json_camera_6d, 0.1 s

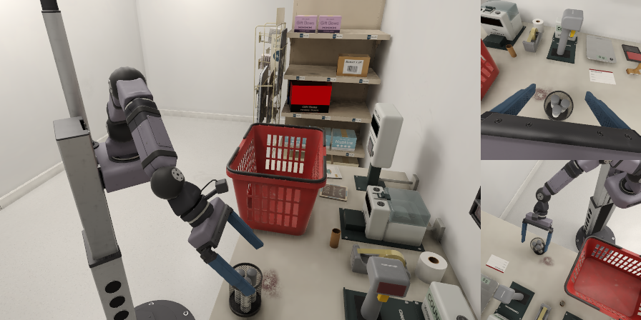R 29 242 692, 66 71 22, -19 45 -87, 128. Camera 670, 0 -89 -46
{"arm": {"position": [0.029, 0.242, 0.692], "rotation": [0.722, -0.534, -0.440, -0.194, 0.455, -0.869], "gripper": 0.128}}

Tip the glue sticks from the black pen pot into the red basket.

{"arm": {"position": [0.029, 0.247, 0.694], "rotation": [0.721, -0.535, -0.440, -0.194, 0.454, -0.870], "gripper": 0.128}}
